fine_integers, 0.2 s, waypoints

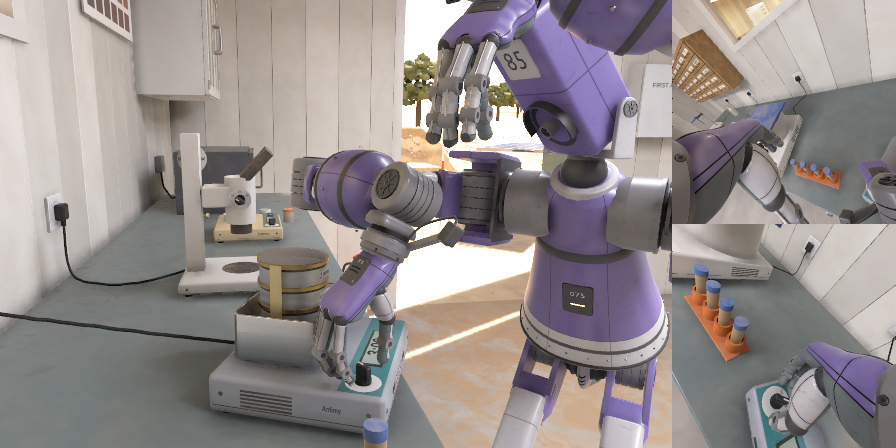R 521 -160 90, -16 7 -99, 90 -40 -17, 42, tips 15 19 124, 22 74 126, 4 78 125, -12 71 121. L 534 -39 384, 0 0 -100, -100 0 0, 96, tips 15 12 123, 21 -106 124, 4 -106 125, -13 -107 122. Camera 1027 161 394, -79 -57 -20, -59 81 1
52124,-15984,8990,-25112,-16355,1452,4222,1465,1911,12427,2168,7421,12588,423,7846,12487,-1234,7056,12112,53359,-3882,38409,22216,-22192,-10,9600,1505,1199,12309,2111,-10565,12424,396,-10618,12530,-1255,-10691,12154

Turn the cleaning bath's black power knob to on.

49918,-16351,14990,-25211,-16163,1515,4265,1474,1751,12424,2165,7522,12584,423,7556,12494,-1235,7571,12113,53335,-3890,38428,22217,-22196,-1,9600,1505,1199,12309,2111,-10565,12424,396,-10618,12530,-1255,-10691,12154
